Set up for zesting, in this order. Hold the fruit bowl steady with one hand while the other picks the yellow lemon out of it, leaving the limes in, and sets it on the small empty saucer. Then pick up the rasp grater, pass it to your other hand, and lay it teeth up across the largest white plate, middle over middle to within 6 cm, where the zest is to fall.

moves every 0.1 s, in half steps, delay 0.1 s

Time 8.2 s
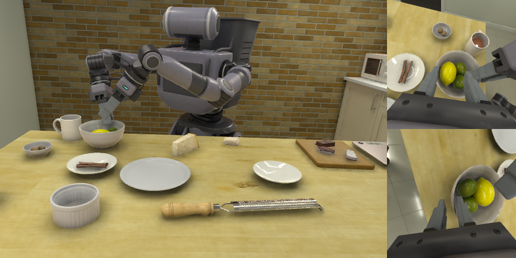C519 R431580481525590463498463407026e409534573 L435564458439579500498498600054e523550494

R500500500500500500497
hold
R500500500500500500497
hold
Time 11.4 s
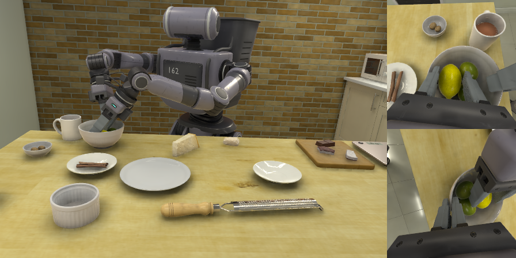C519 R431580481525590464498463407009e409534573 L427581460441580492509517598050e520558497

hold
hold
L503518497
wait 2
L503518497499500496497
L503516497
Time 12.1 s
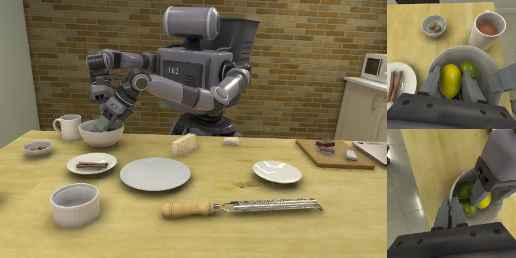C519 R431580481525590464498463407009e409534573 L427581460440580492509516598048e520558497

L501506497
L502494499
L500480500
L500464500
L499446503
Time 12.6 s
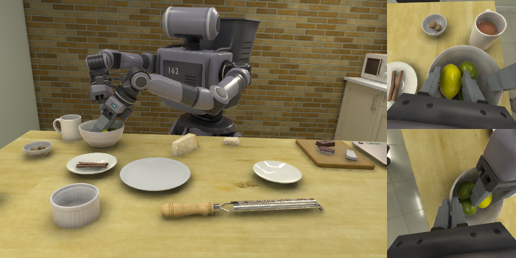C519 R431580481525590464498463407009e409534573 L427579460442581492509516598047e519556497

L503434501
L512432498
L529436492500498500500
L559450480503494501500
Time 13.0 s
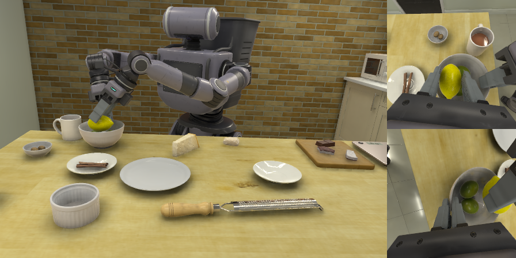C519 R431580481525590464498463407009e409534573 L429566459442581492509516598047e520548496

L586466473503492501500
L601482468504490501500
L604488469504490501500e580522479
L604496469504492501500e575524485
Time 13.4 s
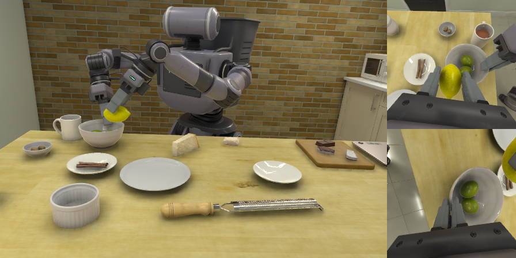C519 R431580481525590464498463407009e409534573 L447559454442580490502514599047e535551490

L603500467503492501500
L603504467503490501500
L601508468504490499500
L601512468504492499500
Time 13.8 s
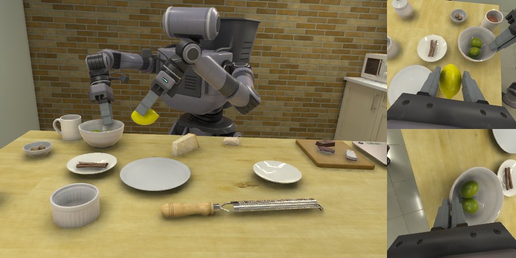C519 R431580481525590464498463407009e409534573 L466559448441580488496513599047e548554489

L601514468504492501500
L603516467504490501500
L601516468504490501500
L601516468504490501500
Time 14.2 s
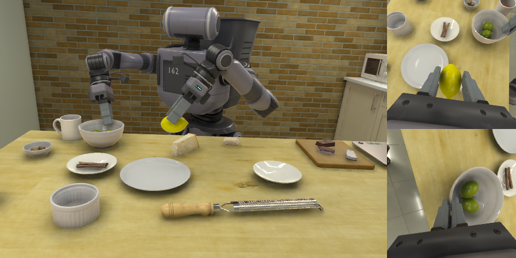C519 R431580481525590464498463407009e409534573 L488562441442581486489509599047e564557490

L603518467504490501500
L601520468504490499500
L603520467504490499500e551504521
L603518467504490501500
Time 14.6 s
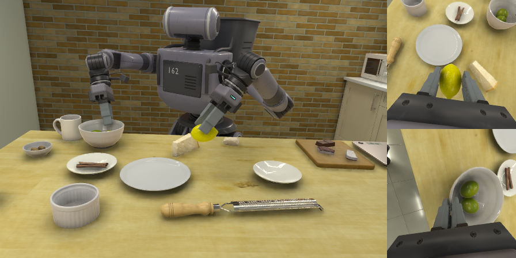C519 R431580481525590464498463407009e409534573 L512566433443581484481506598047e580557494

L603516467504488501500
L603514467504488499500
L601514468504490499500
L600512470504490499500
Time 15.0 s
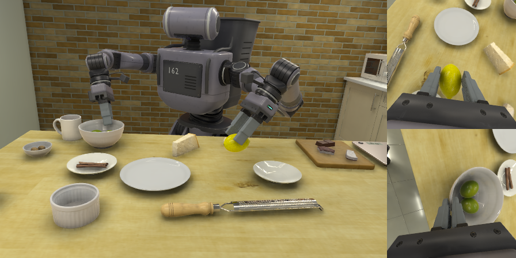C519 R431580481525590464498463407009e409534573 L534570426445581482473503596047e588556498

L594508472504490501500
L576504476503490501500
L552504484502494499500
L527500493
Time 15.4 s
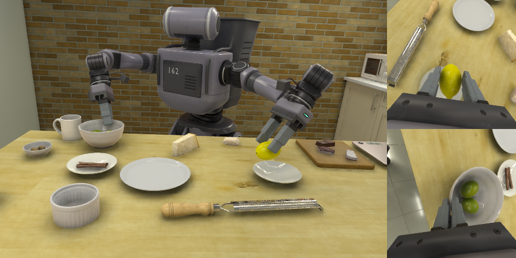C519 R431580481525590464498463407009e409534573 L552572421445581481467500594047e590553498

L509500497
hold
L498500501500498500500
L498498501
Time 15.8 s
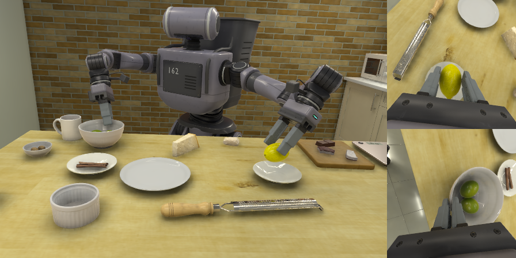C519 R431580481525590464498463407009e409534573 L554572421446582481467500594047e590553498

hold
L502502499
L506520498
L510536499
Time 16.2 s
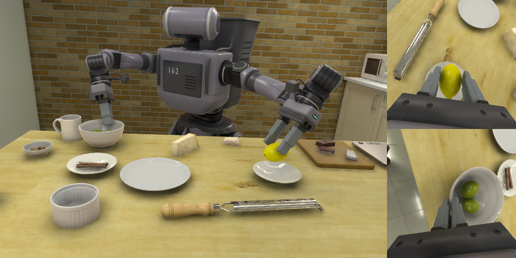C519 R431580481525590464498463407009e409534573 L554572421446582480466500594047e590553499

L510542499
L508538499
L504532499
L502524499500500500518
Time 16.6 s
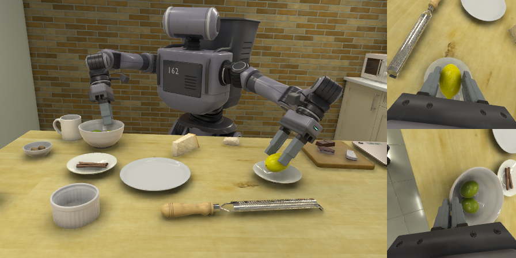C519 R431580481525590464498463407009e409534573 L556580420446582481466500594047e592555500

L500514500
hold
hold
hold
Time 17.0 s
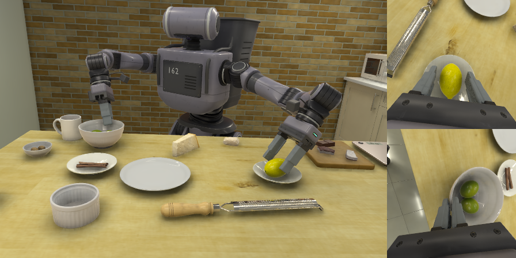C519 R431580481525590464498463407009e409534573 L556583420446582480466500594065e592556500

hold
R500500500498500501521 L503478501
L505456502
L504440499497500499500
